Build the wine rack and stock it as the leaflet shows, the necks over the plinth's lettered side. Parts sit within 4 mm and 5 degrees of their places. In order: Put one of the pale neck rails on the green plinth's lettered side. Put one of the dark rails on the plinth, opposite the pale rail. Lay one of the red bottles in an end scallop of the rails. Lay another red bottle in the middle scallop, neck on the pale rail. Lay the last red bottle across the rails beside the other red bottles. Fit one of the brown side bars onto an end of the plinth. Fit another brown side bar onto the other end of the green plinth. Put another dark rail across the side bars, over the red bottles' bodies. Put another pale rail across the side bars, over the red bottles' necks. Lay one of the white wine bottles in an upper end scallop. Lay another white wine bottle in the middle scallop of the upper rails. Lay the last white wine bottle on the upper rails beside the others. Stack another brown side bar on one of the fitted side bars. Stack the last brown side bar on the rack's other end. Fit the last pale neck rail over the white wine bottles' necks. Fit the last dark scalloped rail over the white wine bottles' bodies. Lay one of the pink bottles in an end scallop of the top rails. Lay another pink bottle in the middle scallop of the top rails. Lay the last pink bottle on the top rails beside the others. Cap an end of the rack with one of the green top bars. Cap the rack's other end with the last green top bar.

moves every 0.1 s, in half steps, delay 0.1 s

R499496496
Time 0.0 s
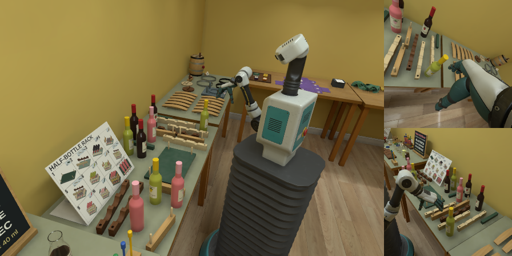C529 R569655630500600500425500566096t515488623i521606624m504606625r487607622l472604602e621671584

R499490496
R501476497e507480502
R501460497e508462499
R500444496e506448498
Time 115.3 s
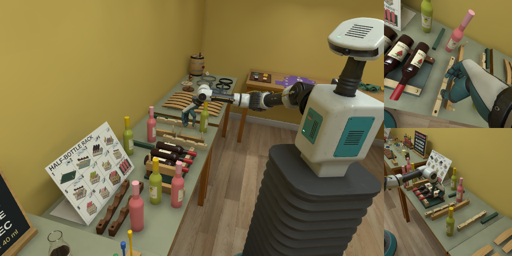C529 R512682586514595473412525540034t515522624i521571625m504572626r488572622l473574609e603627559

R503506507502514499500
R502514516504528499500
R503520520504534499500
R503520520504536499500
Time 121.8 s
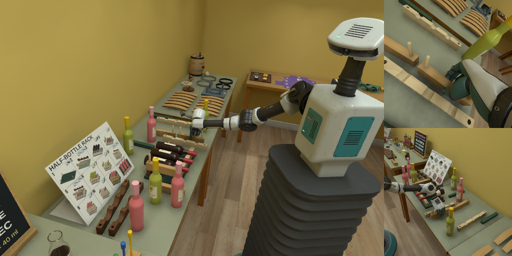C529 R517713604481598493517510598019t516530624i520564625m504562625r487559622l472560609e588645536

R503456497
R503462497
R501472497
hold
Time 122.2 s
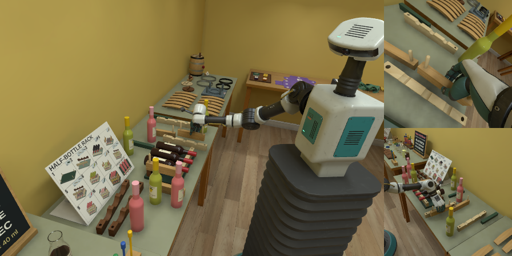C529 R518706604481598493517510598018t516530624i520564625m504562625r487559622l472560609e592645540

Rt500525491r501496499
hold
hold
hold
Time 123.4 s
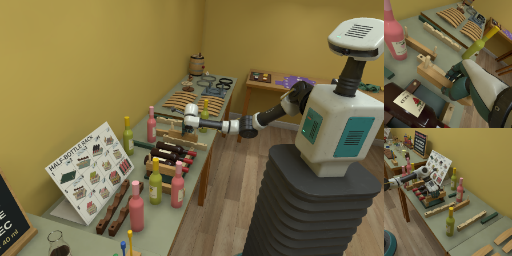C529 R503693575481598498515505599019t516530624i520564625m504562625r487560622l472560609e587650529

R492512462
hold
hold
R502496499
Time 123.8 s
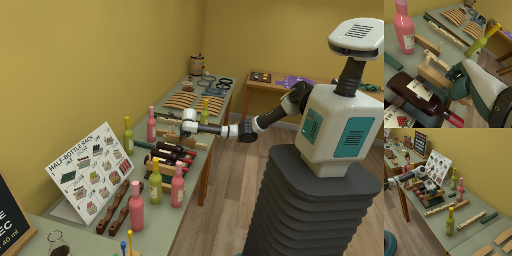C529 R501696569481598499514504599019t516530624i520564625m504562625r487560622l472560609e585653522

hold
R501498497
R500504500t499525491i500485495
R501508502
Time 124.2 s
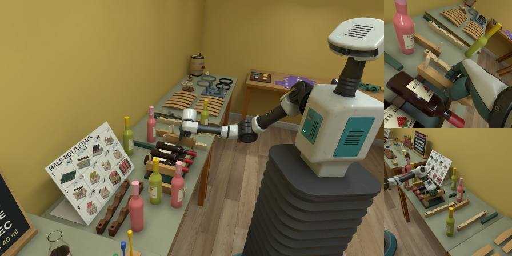C529 R501696569481598498514504599019t516530624i520564625m504562625r487560622l472560609e585653522

R503506501
R502502499
R501502497
R501504497
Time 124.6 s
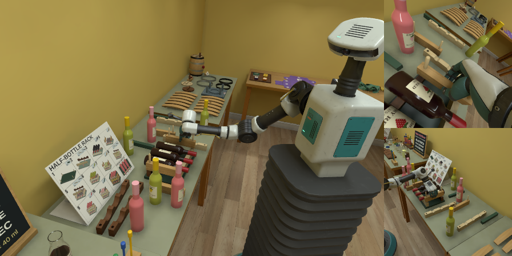C529 R501698569481598498514504599019t515529624i521564625m504562625r487560622l472560609e585653522

R504506499
R504504499
hold
hold
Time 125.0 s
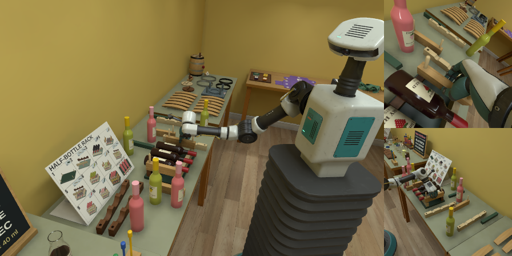C529 R501700569481598498514504599019t515529624i521564625m504562625r487560622l472560609e585653521

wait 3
R500494500
hold
hold
R502500499
R500504500
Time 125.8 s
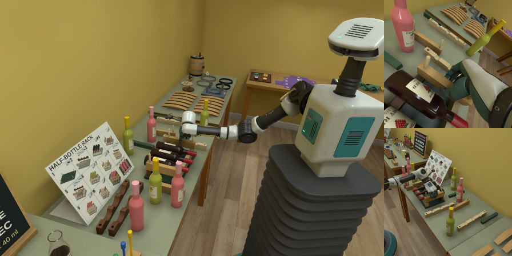C529 R501700569481598498514505599019t515529624i521564625m504562625r487560622l472560609e584653521

R500504500
R502502499t499519494i500488496m500495498
Rt500507498i500496499m500498499r500499500
Rt500499500i500501500m500501500r500501500l500501500
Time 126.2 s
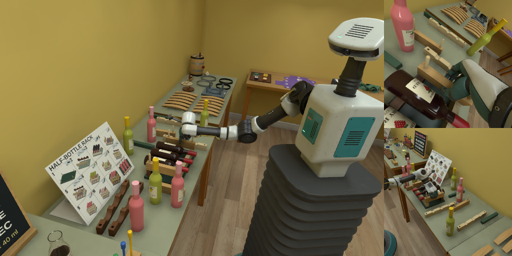C529 R501701569481598498514505599019t515529624i521564625m504562625r487559622l472560609e584653521

Rt500497500i500504500m500504500r500504500l500504500
R501498497500502500500t500496500i500505500m500506500r500504500l500506500
R501498497t500495500i500507500m500508500r500509500l500509500
Ri500504500m500505500r500509500l500509500
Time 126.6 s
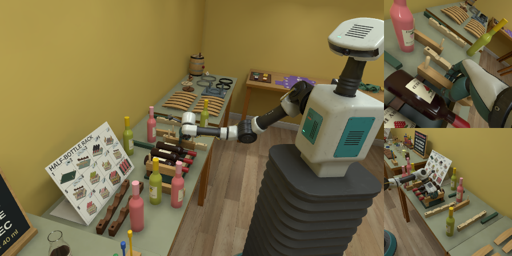C529 R501702570481598498515505599026t515526624i521567625m504566625r487562622l472564609e584653521

Rt500498500l500507500
R503492497
R504470499
R502446499500498500500t500501500
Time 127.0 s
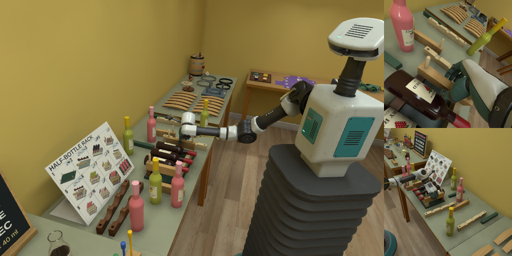C529 R500702569481598498515505599034t515522624i521571625m504571625r487571622l472573609e584653521

R500444496502490499500
R500454489502480499500t499500500m500501500
R496464478499472498500t500499500
R492470467497468499500
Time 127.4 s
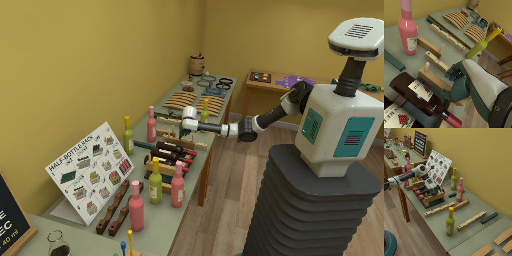C529 R500692569482598498508504600033t515523624i521571625m504571625r487571622l472573609e586653524

R487474454497466499500
R485474444500464500500
R484474436498464501500
R484472431498464501500t500501500
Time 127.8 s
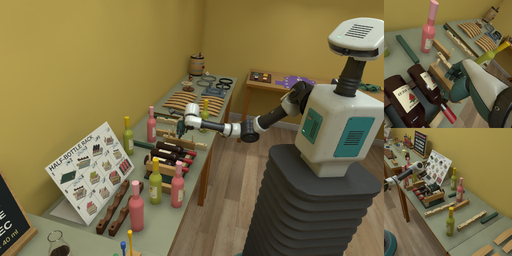C529 R498687560484598493483505598035t515522624i521571625m504571625r487571622l472573609e588654524

R483472427498464501500
R484474425498464501500
R484472425496464501500
R483472423496464501500
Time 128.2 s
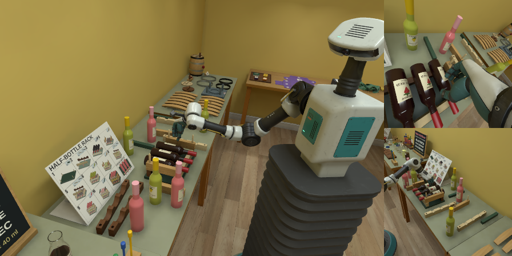C529 R494682545486598487458506591034t515523624i521571625m504571625r487571622l472573609e589657519

R485472422496466501500
R487472421498466501500
R489472427498466501500
R488476436499470503500
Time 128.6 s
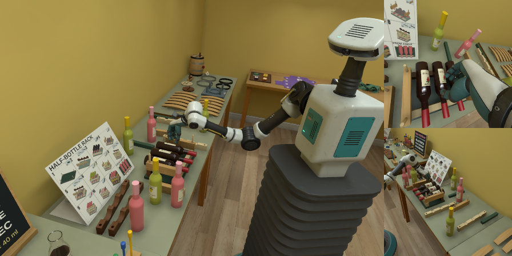C529 R491676528490598482436507577034t515523624i521571625m504571625r487571622l472573609e587658512

R494484462499484503500
R499492485498494501500
hold
hold
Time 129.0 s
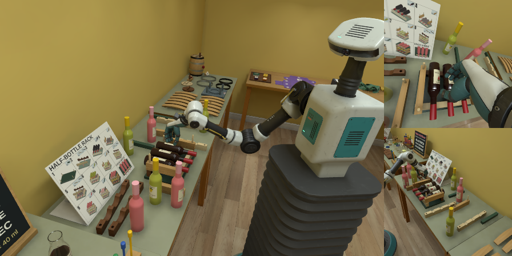C529 R489673519491598480426507567034t515523624i521571625m504571625r487571622l472573609e585659507

hold
hold
R503498497
hold
hold
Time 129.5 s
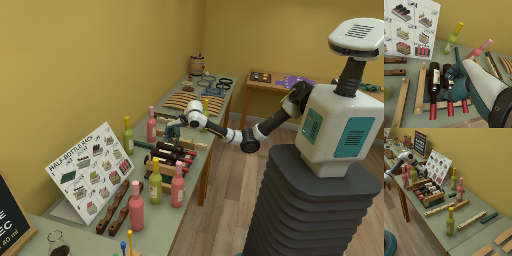C529 R489673520491598480426507567034t515523624i521571625m504571625r487571622l472573609e585658508

hold
B502501499
B507506496
B515513492
B524520488
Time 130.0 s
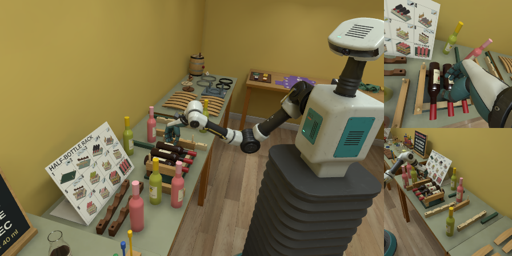C529 R489673520491598480426507567034t515523624i521571625m504571625r487571622l472573609e584659507

B531525485
B537530481
B542534479
B545536477
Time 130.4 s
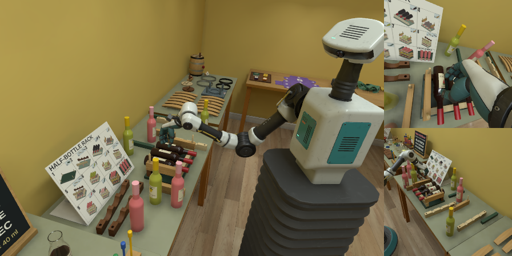C529 R481673514490598480429507570034t515523624i521571625m504571625r487571622l472573609e576659497

B547538476
B547538476
B545536477
B543534478
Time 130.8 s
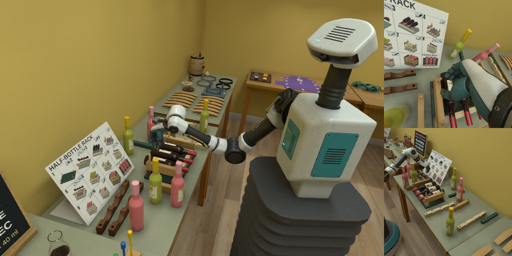C529 R468674506489598481434507575034t515523624i521571625m504571625r487571622l472573609e562659483

B539531480
B532526484
B526522487
B519515490
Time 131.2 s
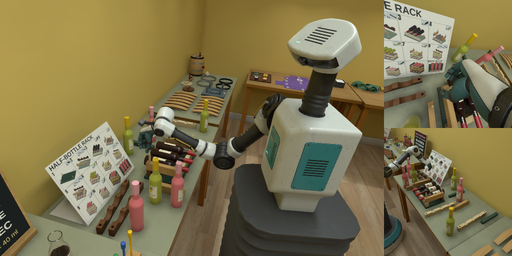C529 R457674501488598482439507579034t515523624i521571625m504571625r487571622l472573609e550659473

B510508494
hold
hold
hold
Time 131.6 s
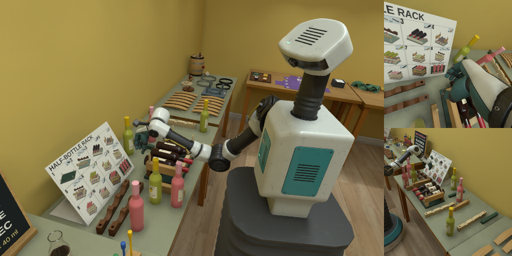C529 R453674499488598482441507580034t515523624i521571625m504571625r487571622l472573609e546659470

hold
hold
hold
hold
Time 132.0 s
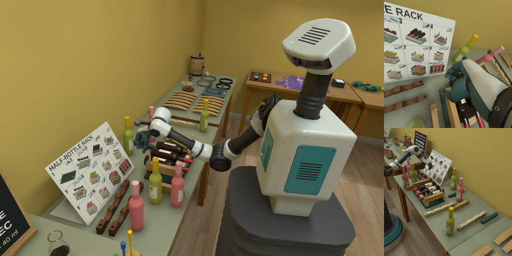C529 R454673500487598482441507580034t515523624i521571625m504571625r487571622l472573609e545659469

hold
hold
hold
R489500461501486502500
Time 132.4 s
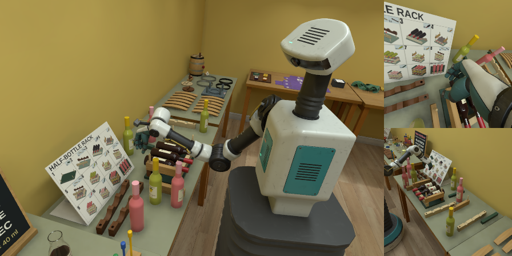C529 R454674500488598482440507580034t515523624i521571625m504571625r487571622l472573609e545659469

R477504423503472501500
R473508408503466501500
R472514410503464501500
R468524416503464501500
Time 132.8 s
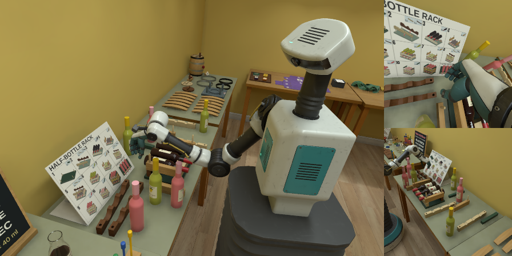C529 R450675488490598481428506569034t515523624i521571625m504571625r487571622l472573609e543660460

R464534422503464501500
R460542430501466502500
R459548432501466502500
R459554437501466504500
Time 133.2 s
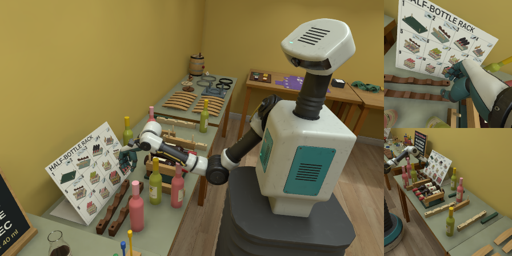C529 R442682471495598481413505548034t515523624i521571625m504571625r487571622l472573609e540660449

R460556440501466504500
R463558442501466504500
R467562446502466506500
R476560460504468505500
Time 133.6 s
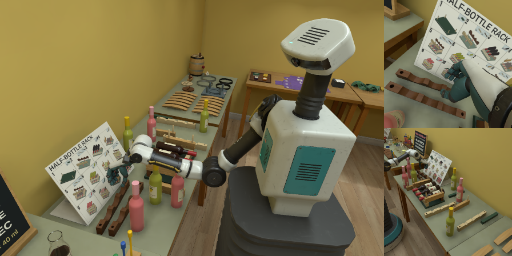C529 R434695458498598481403503525034t515523624i521571625m504571625r487571622l472573609e535658444

R486554475503472503500
R495530487501484504500
R501508497
hold
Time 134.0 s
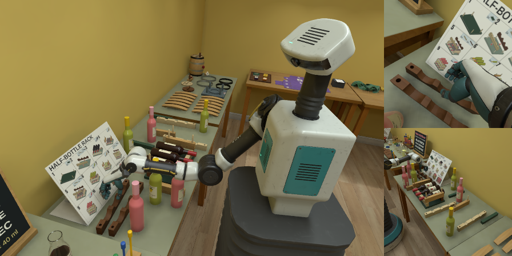C529 R430706452500598483400501506034t515523624i521571625m504571625r487571622l472573609e532655443

R502496499500500500500
hold
R501502497
R501528497502500499500
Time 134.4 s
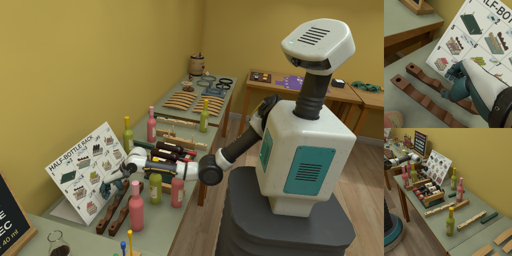C529 R430707452499598482400500505034t515523624i521571625m504571625r487571622l472573609e532655443

R501554497
R501556497
R502544499500500500500
R502532499
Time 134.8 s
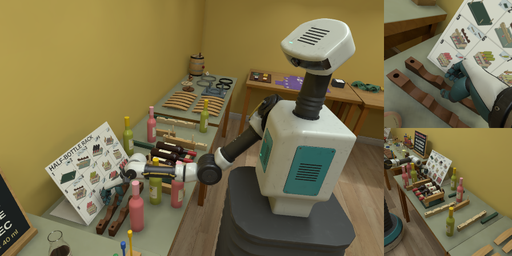C529 R430716452500599483400500505034t515523624i521571625m504571625r487571622l472573609e531654443

R502522499
R501508497
hold
hold
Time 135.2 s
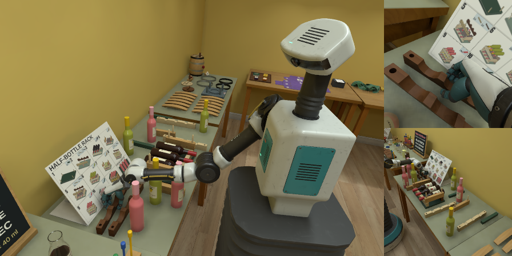C529 R430722452500599483400500505034t515523624i521571625m504571625r487571622l472573609e529653444

hold
Rt500504500i500495500m500495500r500494500l500495500
hold
Rt500504500i500495500m500495500r500494500l500495500
Rt500504500i500495500m500495500r500494500l500495500
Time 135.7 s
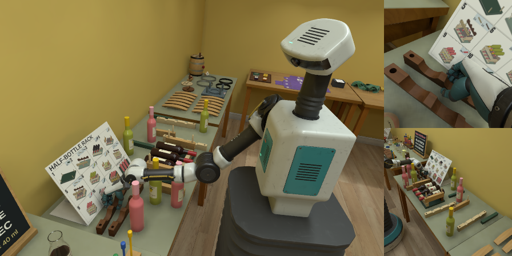C529 R430722452500599483400500505026t515526624i521567626m504567625r487566622l472569609e529653444

Rt500504500i500499500m500495500r500494500l500495500
Rt500504500m500495500r500494500l500494500
Rt499500500i500498500m501500500l500495500
Rt500510497i500493498m500498499r500497499
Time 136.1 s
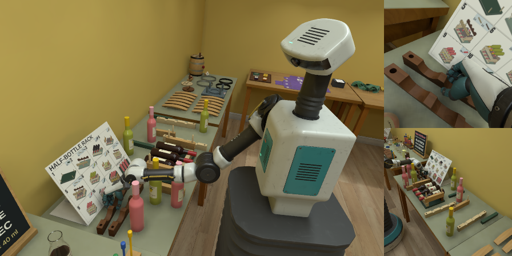C529 R430721452499599483400500505022t515528625i521566626m504563626r487561623l472563609e529653444

Rt502521494i499488497m500496498r500497499
R502498499t503528490i499486495m500493497
Rr501496498
Rt502527490i499484495m501493497r501495498l500499500
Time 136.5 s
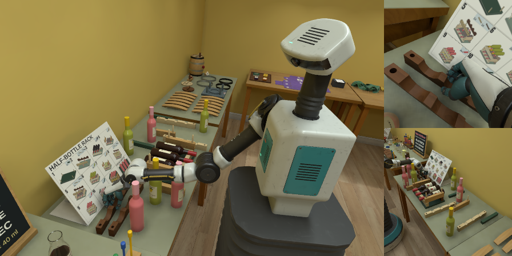C529 R430722452500599483400500505019t516529624i521564625m504563625r487560622l472560609e529653444

R501496497
R501492497
R501484497i500484495
R501474497
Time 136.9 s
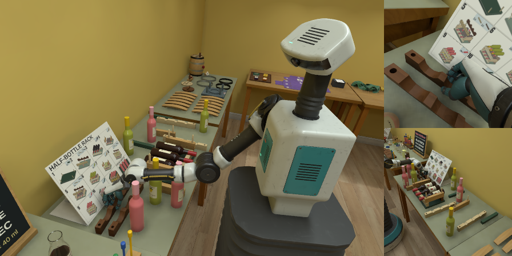C529 R430721452500599483400501505018t516530624i520564626m504562625r487560622l472559609e529653444

R501464497
R501456497
R502456499
R502464499
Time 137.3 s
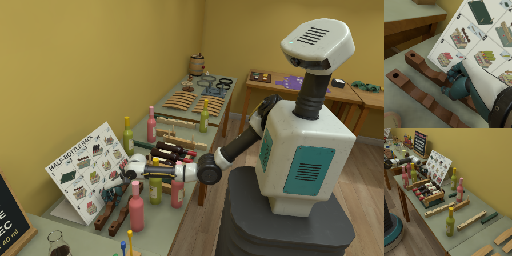C529 R429714452499599483400500505018t516530624i521564626m504562625r487560622l472559609e531654443

R502474499
hold
Rt500526490m500493498
hold
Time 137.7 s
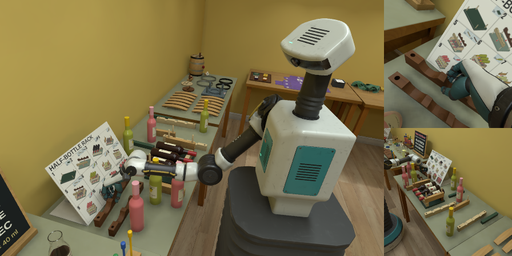C529 R430710452500599483400500505018t516530624i521564626m504562625r487560622l472559609e532655443

hold
hold
R517458515504502499500
R534422532509504496500
